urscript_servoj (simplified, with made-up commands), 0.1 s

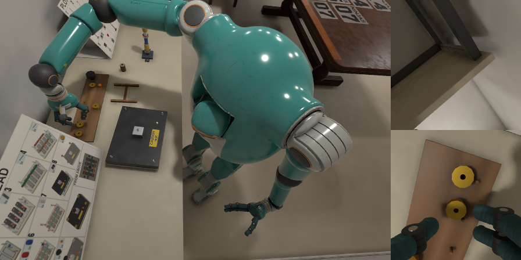R joints 71 69 -70 88 -94 75 -135, 504 -341 829, 1 0 -100, 99 -17 0, 34, tips 0 -27 145, 12 25 146, -12 25 146. L joints -11 4 36 25 -42 103 -107, 102 323 610, 97 -19 14, 7 81 58, 126, tips 0 75 145, 12 -74 147, -12 -74 147. Torso joints 469. Base. Camera 398 233 1544, -35 -36 -86, -84 53 12
right: servoj([1.2400, 1.1990, -1.2155, 1.5354, -1.6481, 1.3106, -2.3608])
right: rq_move(186)
right: set_thumb([0.000, -0.027, 0.145])
right: set_index([0.012, 0.025, 0.146])
right: set_middle([-0.012, 0.025, 0.146])
left: servoj([-0.1982, 0.0745, 0.6247, 0.4405, -0.7284, 1.8058, -1.8683])
left: rq_move(0)
left: set_thumb([0.000, 0.075, 0.145])
left: set_index([0.012, -0.074, 0.147])
left: set_middle([-0.012, -0.074, 0.147])
set_torso([0.469])
set_base([0.000, 0.000, 0.0000])

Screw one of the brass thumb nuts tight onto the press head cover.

right: servoj([1.2335, 1.1966, -1.2175, 1.5353, -1.6528, 1.3034, -2.3594])
right: rq_move(184)
right: set_index([0.012, 0.026, 0.146])
right: set_middle([-0.012, 0.024, 0.146])
